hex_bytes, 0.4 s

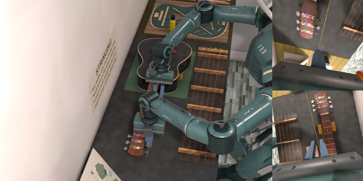R 67 1240 1269, -8 92 -38, -98 -1 18, 15. L 24 1232 1016, -1 100 -9, 98 -1 -19, 0. Base. Camera 2086, -1 69 73, 100 2 0

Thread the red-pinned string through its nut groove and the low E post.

8B380484B80E826802DCB800800800800800800FFF800800800
